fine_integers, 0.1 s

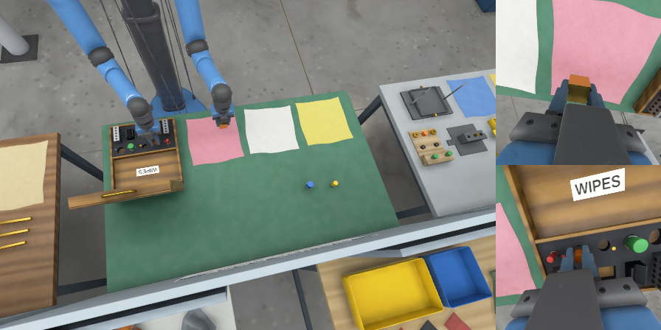R 506 -23 61, 21 0 -98, 2 -100 0, 17. L 479 298 106, 0 0 -100, 1 -100 0, 38. Base. Camera 1067 222 1166, -32 13 -94, 20 98 7
50588,-2333,6053,31237,296,3284,1663,47922,29796,10617,31378,177,-59,3761,0,0,0

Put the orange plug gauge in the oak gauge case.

50610,-2329,5721,31254,318,3259,33,47898,29774,10778,31380,178,-56,2765,3,17,-1
